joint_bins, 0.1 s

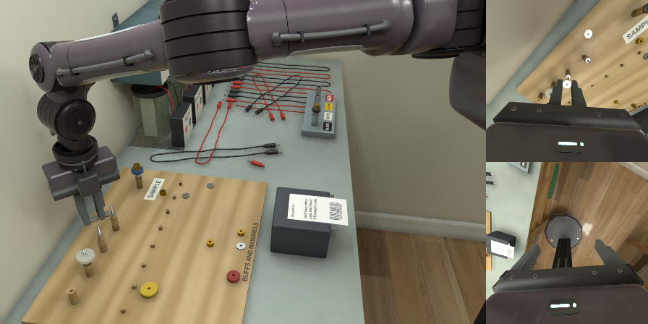R joints 157 23 -123 137 -43 40 -157, 300 -67 323, 0 0 -100, 0 -100 0, 110. L joints 74 97 -98 65 -69 12 76, 260 708 103, 0 0 -100, 27 -96 1, 16. Torso joints 831. Base. Camera -377 631 635, 78 -25 -58, -30 -95 1

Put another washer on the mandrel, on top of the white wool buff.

129 128 128 128 128 129 128 255 134 131 123 128 127 128 159 0 127 128 128 128
